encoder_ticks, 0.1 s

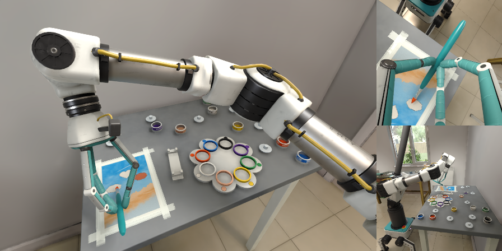R joints 130 -11 -76 71 132 -107 -2, 480 234 68, -50 -4 -87, -10 100 1, 6, tips 0 -13 198, 4 6 197, -5 6 197. Torso joints 74. Base. Camera 244 174 441, 72 -31 -62, -39 -92 1
3531,1921,1182,2857,3548,826,2030,6,0,-13,198,4,6,197,-5,6,197,74,0,0,2048

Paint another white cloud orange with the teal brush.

3527,1921,1180,2859,3544,829,2029,0,0,2,194,-8,-4,190,8,-4,190,74,0,0,2048
